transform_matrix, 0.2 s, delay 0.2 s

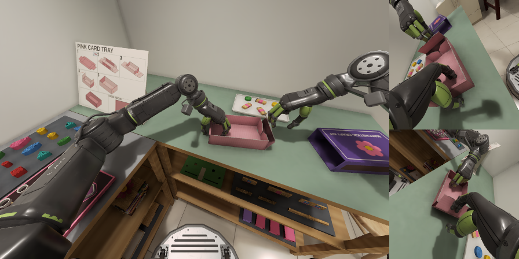R 441 -313 891, 0 0 -100, 28 96 0, 38, tips 15 21 124, 24 74 125, 7 73 125, -10 40 66, -21 39 60. L 470 -80 816, -2 -2 -100, 13 99 -3, 59, tips 15 -11 124, 24 -82 126, 6 -88 126, -10 -40 66, -21 -39 60. Base. Head 0 45. Camera 102 -2 1204, 71 0 -71, 0 -100 0
right matrix: -0.961 0.278 0.005 0.441 0.278 0.961 0.004 -0.313 -0.004 0.005 -1.000 0.891; gripper: 0.038; thumb: 0.015 0.021 0.124; index: 0.024 0.074 0.125; middle: 0.007 0.073 0.125; ring: -0.010 0.040 0.066; little: -0.021 0.039 0.060
left matrix: -0.991 0.133 -0.024 0.470 0.133 0.991 -0.023 -0.080 0.020 -0.025 -0.999 0.816; gripper: 0.059; thumb: 0.015 -0.011 0.124; index: 0.024 -0.082 0.126; middle: 0.006 -0.088 0.126; ring: -0.010 -0.040 0.066; little: -0.021 -0.039 0.060
base: 0.000 0.000 0.000
head: 0.000 0.784

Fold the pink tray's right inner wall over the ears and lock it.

right matrix: -0.988 0.153 0.002 0.451 0.153 0.988 0.004 -0.269 -0.002 0.004 -1.000 0.887; gripper: 0.021; thumb: 0.016 0.028 0.123; index: 0.023 0.069 0.124; middle: 0.006 0.069 0.124; ring: -0.010 0.040 0.063; little: -0.021 0.039 0.057
left matrix: -0.991 0.131 -0.031 0.470 0.131 0.991 0.006 -0.077 0.032 0.002 -0.999 0.808; gripper: 0.053; thumb: 0.016 -0.012 0.124; index: 0.024 -0.083 0.125; middle: 0.007 -0.076 0.126; little: -0.021 -0.039 0.059
